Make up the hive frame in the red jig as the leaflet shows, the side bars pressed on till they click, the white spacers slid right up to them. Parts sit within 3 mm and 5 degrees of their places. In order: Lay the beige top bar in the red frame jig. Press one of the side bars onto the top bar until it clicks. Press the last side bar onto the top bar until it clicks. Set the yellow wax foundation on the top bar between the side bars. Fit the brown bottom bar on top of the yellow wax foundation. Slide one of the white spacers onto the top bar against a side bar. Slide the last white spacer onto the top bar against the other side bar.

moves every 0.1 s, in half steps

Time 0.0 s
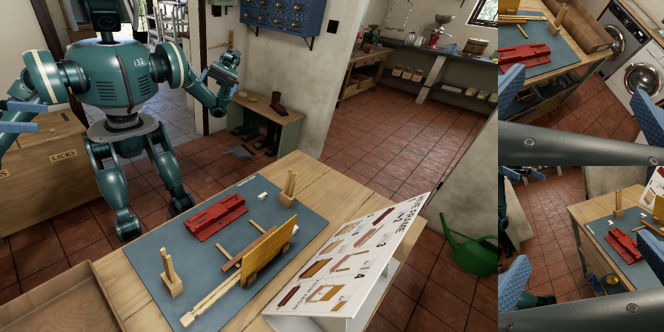C538 R388577378588522542544493410110e313626388 L478585467480530407406466510110e472637546

hold
B504501502
B514502507
B528505514
B541508520
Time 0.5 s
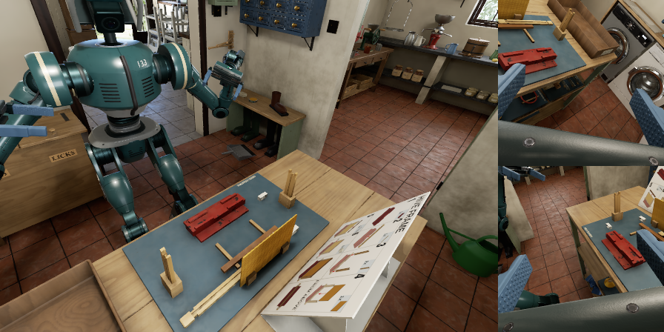C538 R397577373587522544547493412110e319627382 L485585464482530406406466507110e476637544

B551510524
B556510527
B558511529
B557511529
B553510526
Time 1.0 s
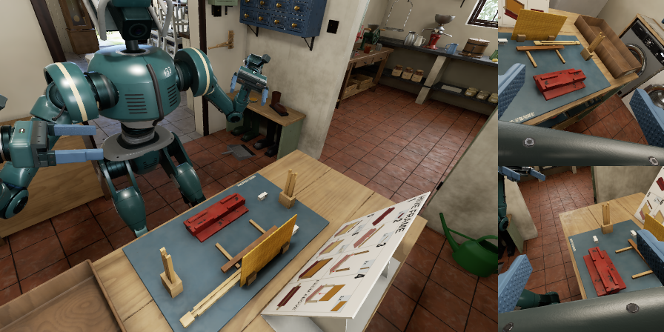C538 R434577355582522553556493417110e354626357 L512585456492530405406466497110e493637534

B544508521
B532506516
B519504510
hold
hold
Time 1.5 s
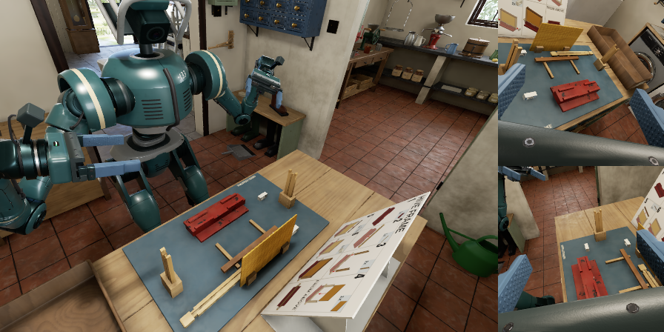C538 R449577350579522557559493420110e373626346 L523585453496530405406466493110e503637530

hold
hold
hold
hold
R511496504498500506460 L509502486503502499460
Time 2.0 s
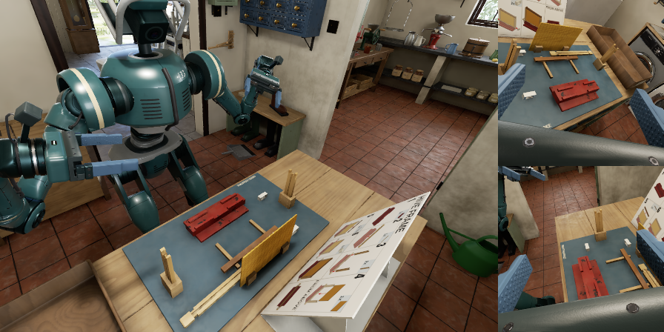C538 R449577350579522557559493420110e373626346 L522585453496530405406466493110e502637530

R525492508493498515460 L518506470507504498460
R541488511489496522460 L527510450511508497460
R548486514487496527460 L528514435518510497460
R552488515485496533460 L518514432526512498460
R551490517484496535461 L502512435530512499460
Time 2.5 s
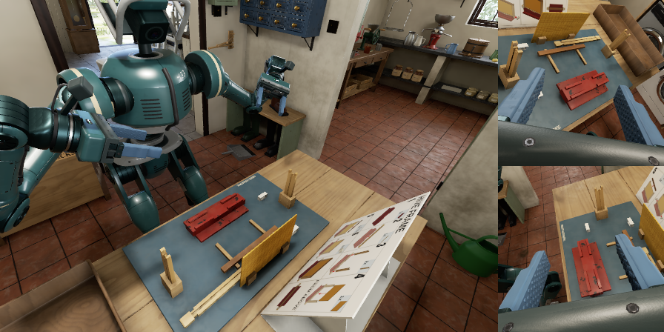C538 R461574354568548556564499423065e378610335 L528588437488546412405469496069e517623533

R548492516483498532500 L490512448529510501467
R545494517484496530500 L483510461530506504500
R542498518484496530500e571438483 L482506471531504502500e554432465
R539500515483496532500e555428486 L482504477532504500500e552464439
R535504514481496532500e545426492 L479502480532502498500
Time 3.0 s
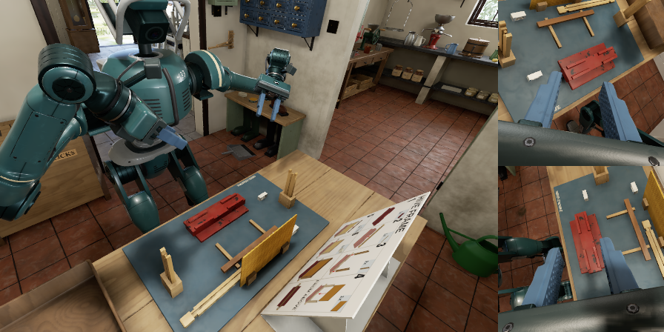C538 R473574358546574548566507425039e397591329 L524591428483570430405469492040e533602526

R535506516482496530500e543430497 L480500485533498494500
R530512516482496530500 L480498489532496492500
R529516516479494531500 L484498492530496491500
R525520514479494531500e534426511 L487496496531494489500e525462430
R520522515478494529500e519416513 L488494498530492487500e520448446
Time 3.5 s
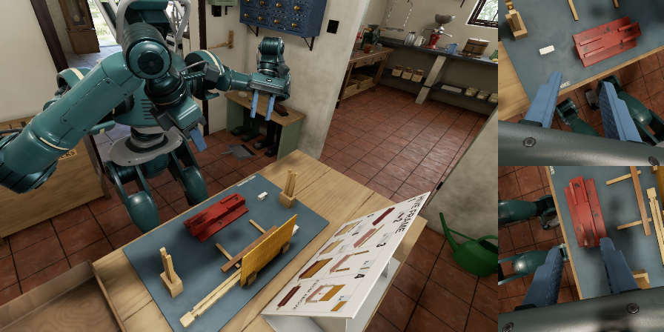C538 R481578363519592534567513427039e410573330 L519590426493588453404481479040e543593505

R515524513478496529500e528432518 L489490501528490484500e515438454
R514530515478494529500e537444521 L493490502526488483500e512436456
R513536513476494528500e534448524 L497490501523486480500e505438459
R506540513476494528500e534452526 L497488503521484480500e502438463
R502544513476494528500e535456528 L497488503521484480500e497438463
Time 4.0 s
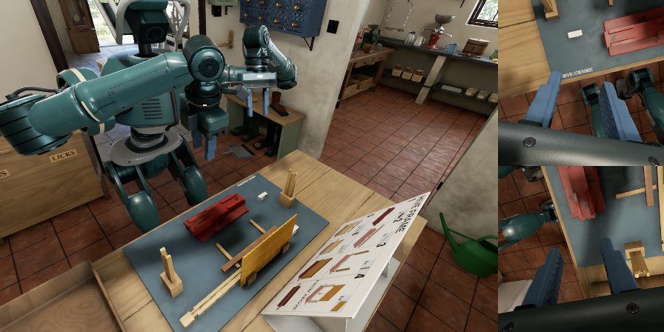C538 R484588367491599512568515428039e419557336 L518587426513596476407504464040e545576494

R501548511477492526500e536460531 L497488501521484480500e494436467
R503560505475492525500e538466531 L499488502520484479500e489432475
R505572497475492525500e542474533 L502488501518482478500e483424482
R510584482479492518500e535482528 L504492499516480478500e480426483
R516594465487494508500e525506513 L505496497513480479500e477434480
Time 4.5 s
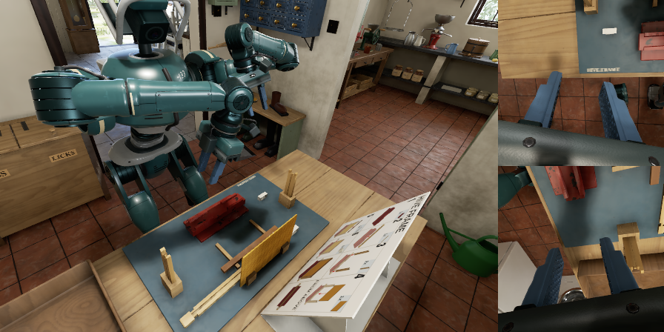C538 R485607365470595490570515430039e430549344 L518585427535594497417529452040e542557486

R519594449495496496500e506532489 L509504492511478480500e480448477
R520590439504498487500e488546473 L517516487508474482500e482464471
R522582432512500477500 L528538480504476489500e489476484
R524576428518502472500e459562459 L538560473496480499500e492484499
R524568428519502468500e454564462 L548572469487486508500e498492520
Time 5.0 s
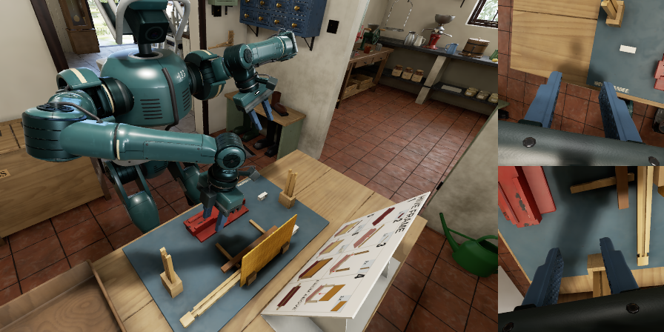C538 R491631348486599499572509431039e426562338 L525595421543590508433538436040e537547482

R523560430521504469500 L553574467479492514500e511516531
R524550432521504467500 L554570469474498517500e523544539
R524546434521504467500 L556570470471502518500e527564547
R521544435521504469500 L556564472469502517500e524570550
R519540437521502469500 L552556475470504515500
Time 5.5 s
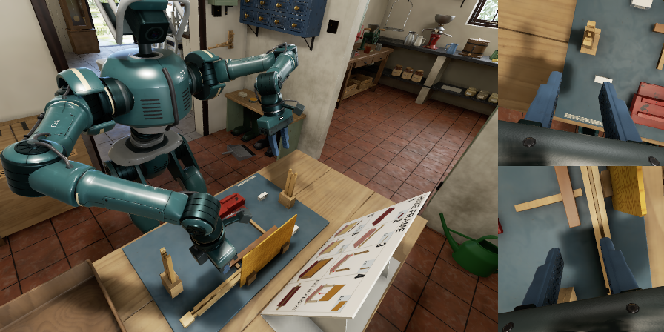C538 R498644330515597519571503430039e416576331 L541613413529595486430511429040e542558492

R515532448517502474500 L542542482475504511500
R510524463510502482500 L529530488483502507500
R506512481505502491500 L515516492
R502504492
hold
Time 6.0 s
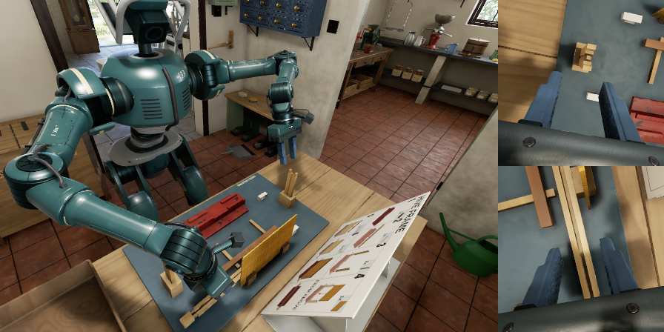C538 R500649323526593526570500429039e414583331 L546619411524594476429501430040e544565498

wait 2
R500500500
R499504502 L501506496
R502516507500498500500 L506520489497500501500
R503528511500496500500 L510536482497498501500
R506536515 L516548478
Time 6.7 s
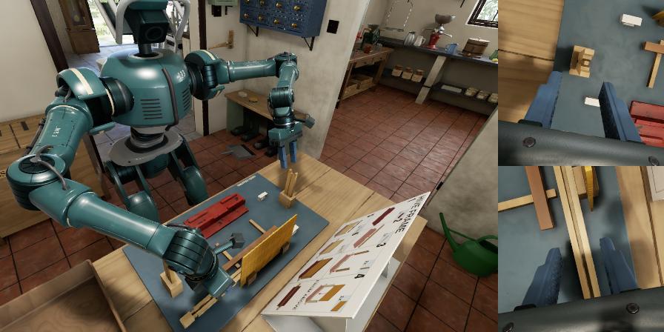C538 R500652324526593527571500430039e415585331 L548623409524594475429499429040e544567496

R506538515500498500500 L516550476498498499500
R507536511 L513546479
R508532509 L511538487
R508526507 L510532489
R506520506 L509526492
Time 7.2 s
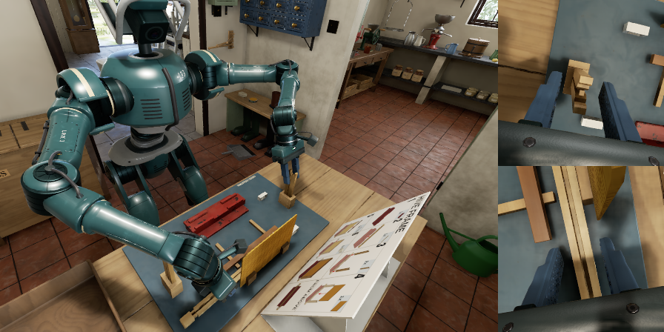C538 R502661328526593527572500431039e417590332 L551635404524594475430499429040e545573491

R503510503 L506514496
hold
hold
hold
hold
R498500499500500500460
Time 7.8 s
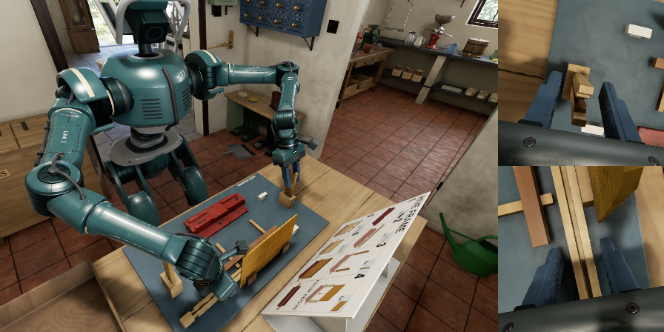C538 R502662328526593527572500430038e418590333 L552636403525594475430499429040e545574490

hold
hold
hold
hold
hold
R502494501
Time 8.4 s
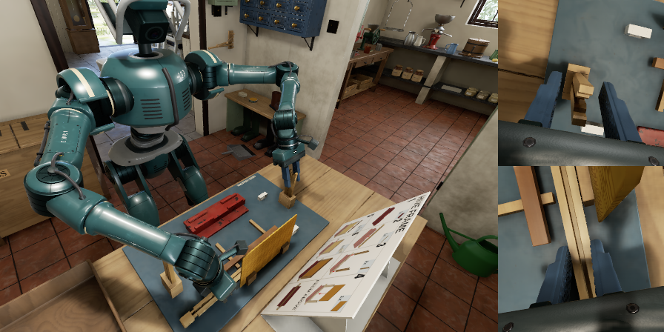C538 R502662328526593527572500430021e418590333 L552636403525594475430499429040e545574490

R502476501
R501452503
R500432506
R498432525
R496454564
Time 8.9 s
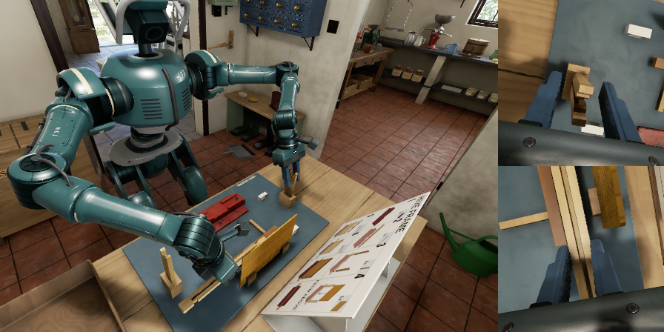C538 R502648332526593526572500430021e415584331 L552636403525594475430499429040e545574490

R494478595
R490492606
R485496604e489482496
R479498603e492484498
R471502602e494488498
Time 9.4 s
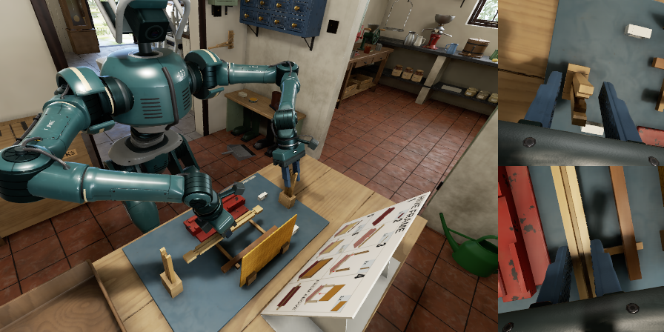C538 R498646358526593526572500430021e411579330 L552636403525594475430499429040e545573490

R465502600e496488501
R464498598 Le499498502
R463498595
R468504578 L500496500
R480526542
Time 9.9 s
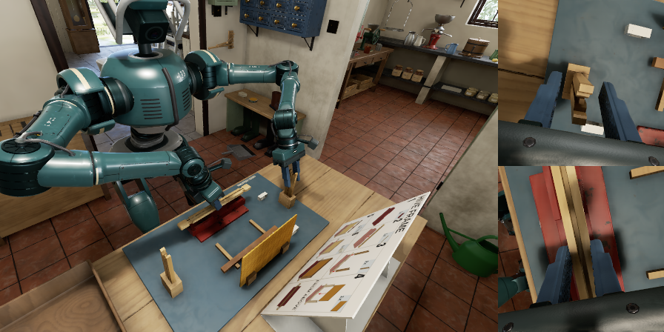C538 R488647384526593526572500431021e411575330 L552636403525594475430499429040e545573490

R494532513
R499520502
hold
hold
R503508499
R503516499
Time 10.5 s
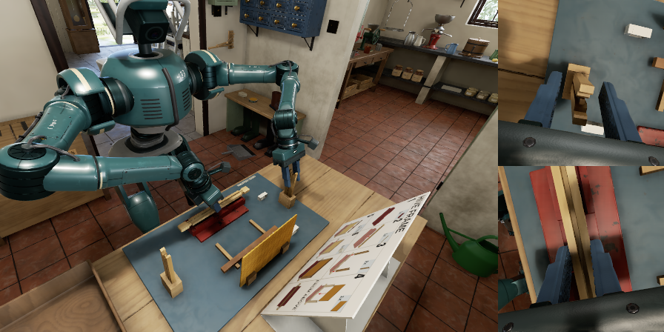C538 R488651385526593527572500431021e413578330 L552636403525594475430499429040e545573490

R501518498
R500514500499502502500
R500508500
hold
hold
R498502499500500500519
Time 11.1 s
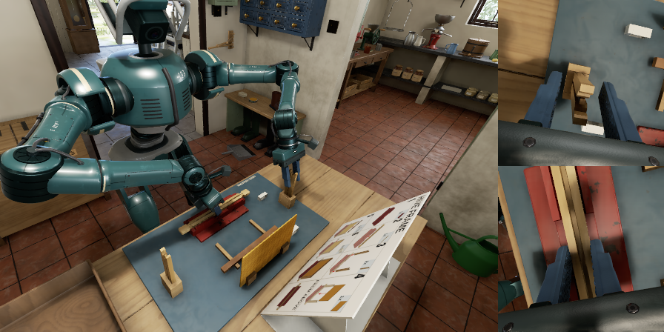C538 R488653385526593527571500430021e413579330 L552636403525594475430499429040e545573490

hold
R500502500
hold
hold
hold
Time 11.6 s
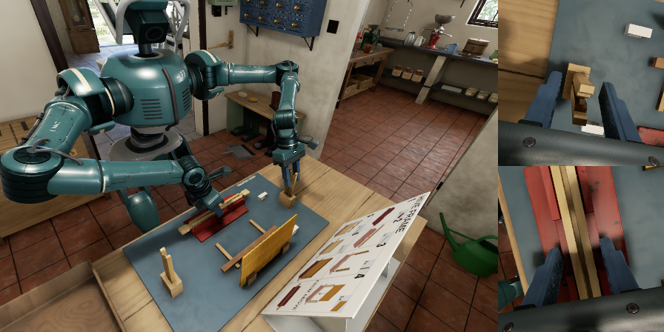C538 R488654385526593527571500430040e413580330 L552636403525594475430499429040e545573490

R499490497
R494470492
R487450481500506500500
R480436466500516500500
R474432451500526500500
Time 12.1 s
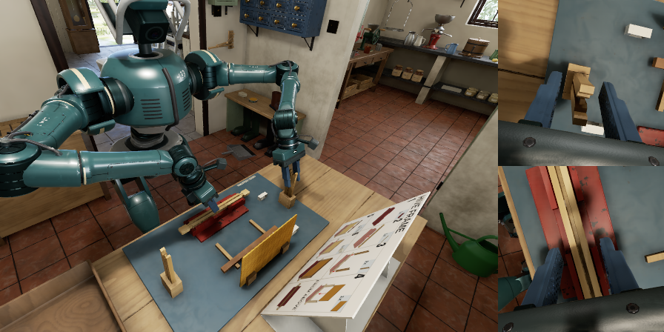C538 R485642379528593524565500424040e407575329 L552636403525594475430499429040e545573490

R473438443501534503500
R471446440501536503500
R469450439500536500500
R467452439500538500500
R466454436499538502500
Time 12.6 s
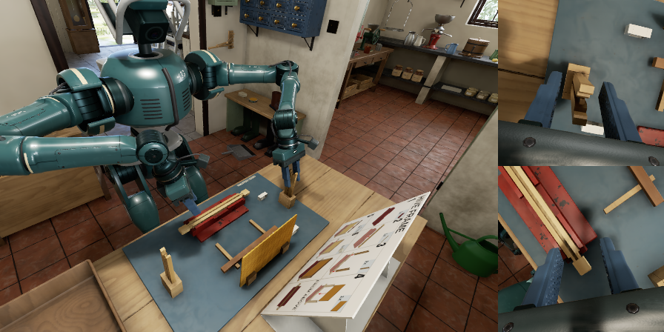C538 R476627362534593513535501406040e388570328 L552636403525594475430499429040e545573490

R464458436501538503500
R460464434501538503500e440488510
R460472436499538502500
R462482441499538502500
R469492448499538502500
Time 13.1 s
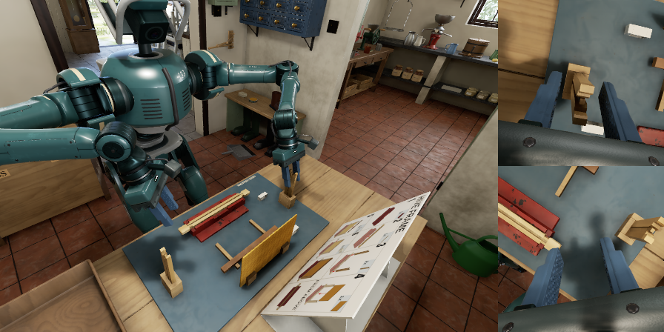C538 R466620345535594501499501400040e373568331 L552636403525594475430499429040e545573490

R479498455499538502500
R489504463499538502500
R496508467500538500500
R499510470499538502500
R500510473499538502500
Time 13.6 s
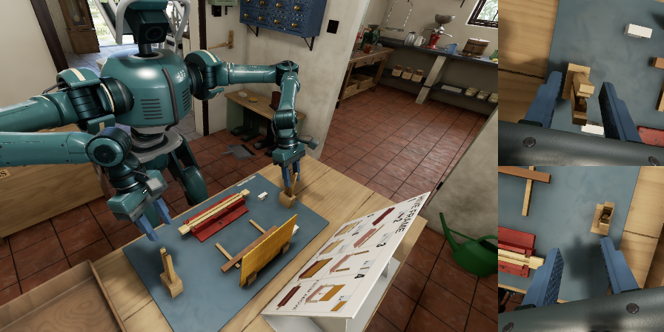C538 R464621335532594488464501407040e371569331 L552636403525594475430499429040e545573490

R504512476499538502500
R506514477499538502500
R507518477499536502500e523494495
R510522476500536500500e527490496
R514532475498528499500e527500494
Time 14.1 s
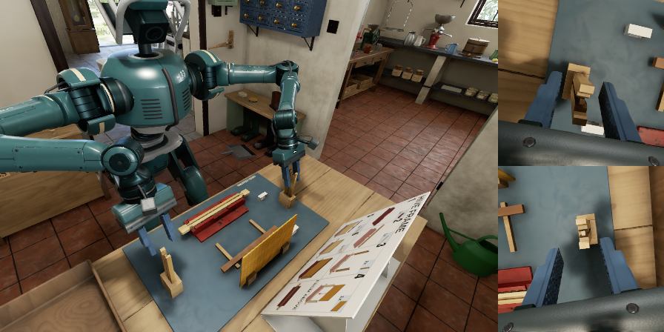C538 R466626328525594478434500425040e377568330 L552636403525594475430499429040e545573490

R516546478497516501500e525508494
R517552480
R515546486500502500500
R509530490
hold
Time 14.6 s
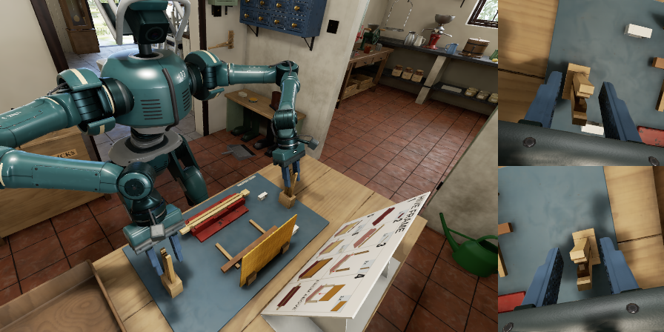C538 R470637324524594476430500428040e383571329 L552636403525594475430499429040e545573490

R500502500
R500500500
hold
R500500500500500500460 L500500500500500500460
hold
hold
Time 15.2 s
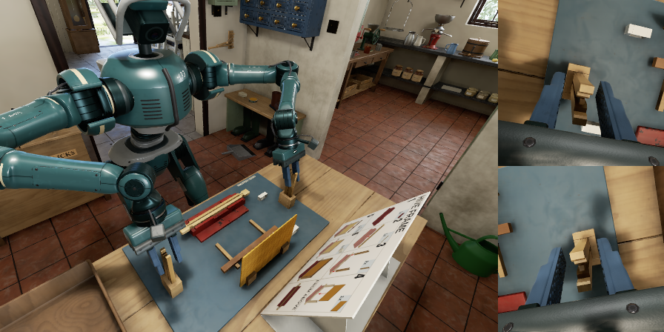C538 R470637324524594476430500428030e383571329 L552636403525594475430499429030e545573490

hold
hold
hold
hold
hold
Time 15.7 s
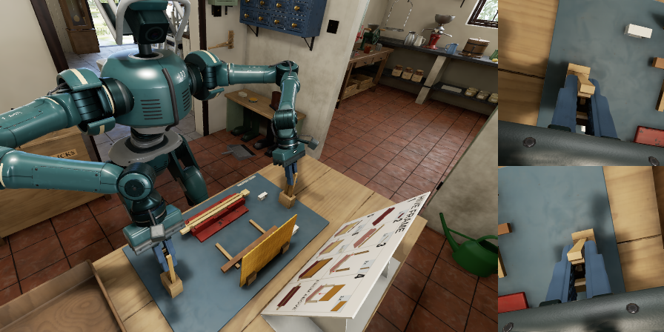C538 R470637324524594476430499428009e383571329 L552636403525594475430499429010e545573490

R502490501 L500492500
R502474501 L500474500
R502454501 L500454500
R501436503 L499436502
R500432513503500499500 L491434501497500501500
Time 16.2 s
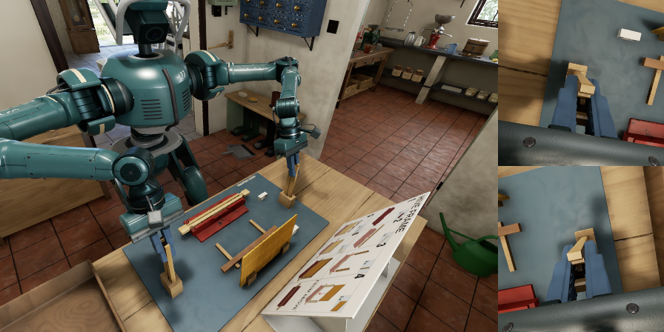C538 R470626324523594475430499429009e382568329 L552625404525593474430499429010e545570492

R500442527503500497500 L475442500497500503500
R498464552506500496500 L449462502496500505500
R497490579506500496500e501488503 L421486504494500506500e499486504
R498508596506500494500e506490500 L404504504491500510500e498492499
R496512602507500492500 L398510502491500510500
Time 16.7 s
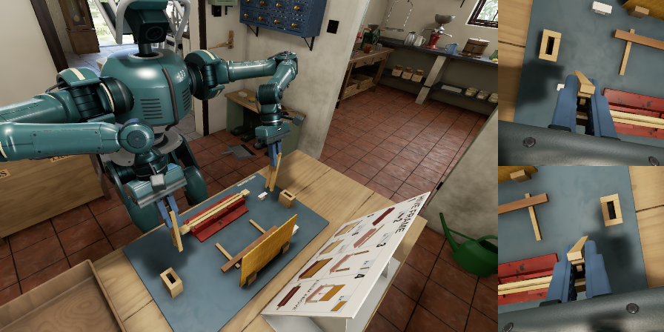C538 R469621341527594480430505429009e382565330 L536619404520593469430492429010e544565493

R495510599509500490500 L398510502492500510500
R496504596514500490500 L403510502492500510500
R498510575514498490500 L426516501492500510500
R502526539509498492500 L462528500494500506500
R503528511 L488528498497500503500
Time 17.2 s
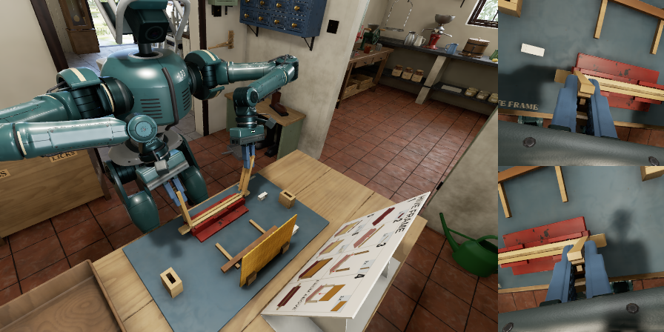C538 R468625362536593489432518429009e384566329 L514624404513592462431481430010e544568489

R502514501
R500502500501500498500
R500500500
hold
L503502499499500502500
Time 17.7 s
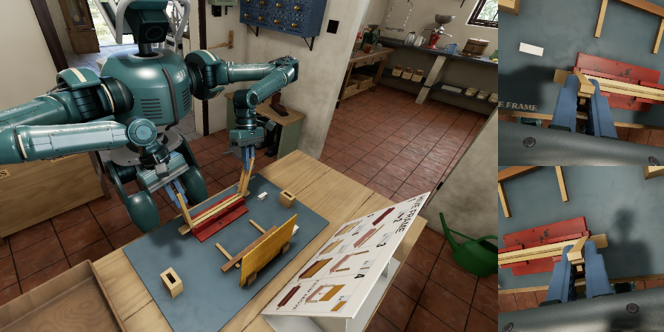C538 R468626362537592490432519429009e384567329 L514625404512592462431480430010e545569489

R503504499500502500500 L502504501
R503506499 L499504502
R501508498 L499506502
R497506497 L501506503
R495504496 L505504504
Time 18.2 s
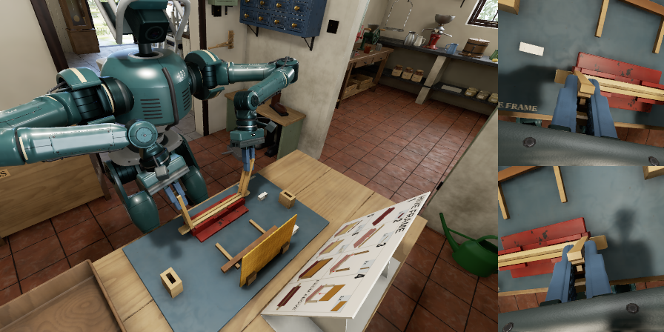C538 R469627362537592489431519430009e384568329 L514627404512592462431480430010e545570490

R495502496 L505502504
hold
R500502500497500503500 L500500500503500497500
R503502503494500506500 L497502497506500494500
R505500504491500508500 L496502494509500492500
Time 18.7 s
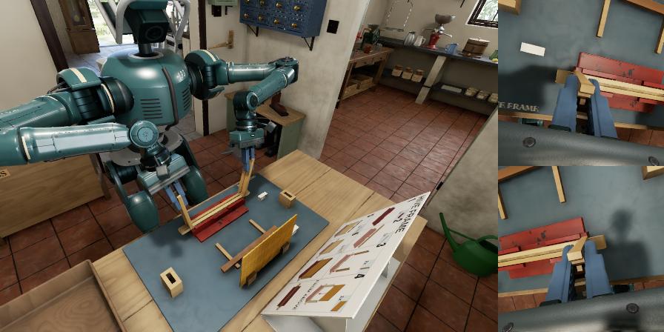C538 R469628362535593487431517430009e385568329 L514627404513592464431482430010e545569489

R505500504491500508500e532484500 L496502494509500492500
R505502504493500508500 L496502494507500492500
R505502504493500508500 L496502494507500492500e495486471
R505502504491500508500 L496502494507500492500
R505502504492500506500 L496502494506500494500
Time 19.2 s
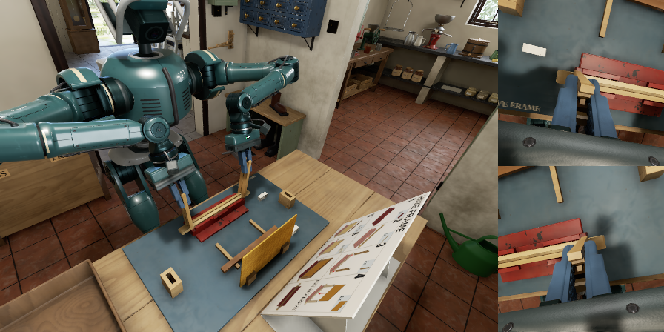C538 R470628364530594482430508429009e393565329 L512627402519593469430491429010e543567481

R505502504493500508500 L494502494506500494500
R507502504493500508500 L494502494506500494500
R506502506494500506500 L494502494506500494500
R504504506494500504500 L495504496506500494500
R503508503 L497506497
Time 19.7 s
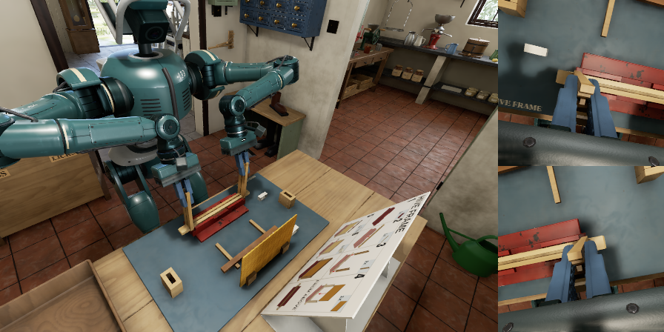C538 R472629365525594476430500428009e401563330 L511628401524594475430499429010e542565474

R502510501 L500508500
R500512500 L500510500
R500516500 L500514500
R501520498 L501520498
R501522498 L501524498
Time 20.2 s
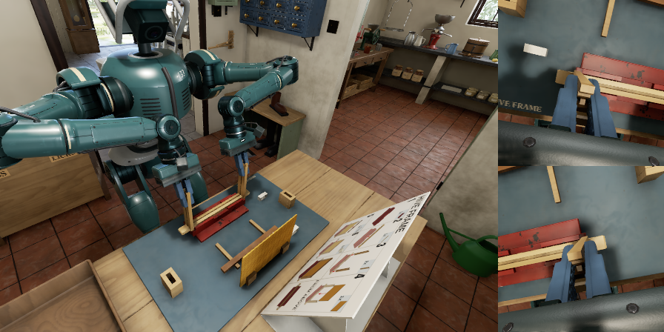C538 R472629365525594476430500429009e402563330 L511628401525593474430499429010e542565473

R501526498 L503526499
R501530498 L502528501
R501502496 L503502497
R501502498 L503502499
hold
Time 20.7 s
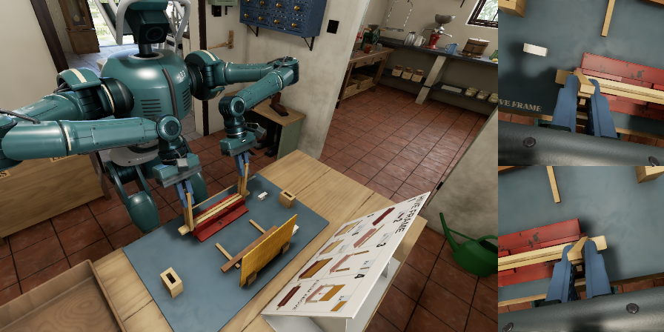C538 R472629365524594476430500429009e402563330 L511628401524594475430499429010e542565473

hold
hold
hold
R498502499500500500521 L500502500500500500526
hold
R500502500 L500502500
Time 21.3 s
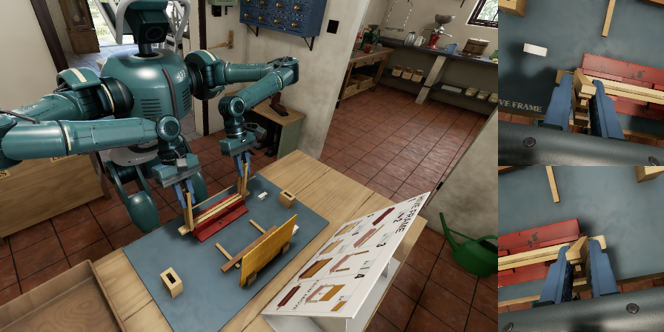C538 R472630365524594476430500429022e402564330 L511629401524594475430499429023e542566473

hold
hold
hold
R500494500 L500496500
R500478500 L500480500
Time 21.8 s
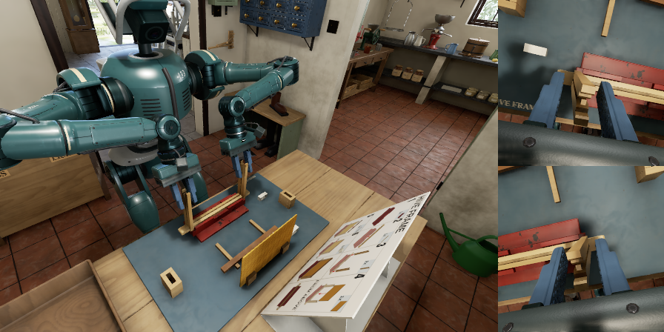C538 R472629365524594476430500429030e402563330 L511628401524594475430499429036e542565473

R500460500500498500500 L500462500
R506448496501490498500 L503442499500502500500
R514452490501482498500 L511426493500508500500
R520480483501474498500 L524424485500518500500
R528506480501468498500 L536432480500526500500
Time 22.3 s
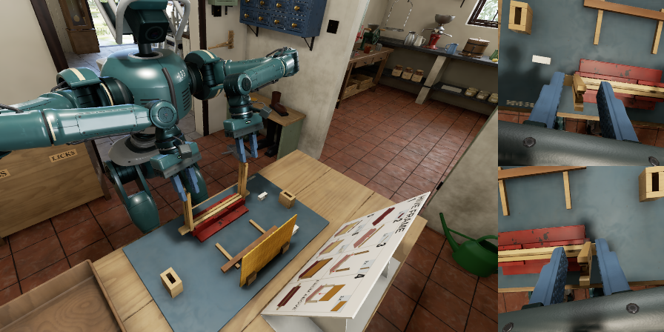C538 R475619363529594481442501418030e397561330 L514610399522594472423499436036e541559477

R533516477501466498500e489514494 L542448487500530500500
R537516478499464496500e495514496 L542466499500532500500
R542514480499464496500e503514497 L544484512500534500500
R549514480499464497500e513512498 L543502523500534500500
R557512479499464496500 L539518530500534500500
